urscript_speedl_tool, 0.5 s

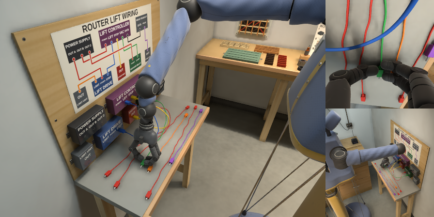R -89 752 637, -9 98 -19, 93 1 -37, 6, tips 0 -14 159, 15 11 160, -15 16 161. Base. Camera 768, 0 58 81, 100 0 0

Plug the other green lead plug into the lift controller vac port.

speedl(in_tool([0.077, 0.145, -0.103, 0.14, 0.00, 0.54]), a=5)
rq_move(255)
set_thumb([0.000, 0.000, 0.003])
set_index([0.000, 0.000, 0.000])
set_middle([0.000, -0.002, 0.001])
set_base([0.000, 0.000, 0.000])
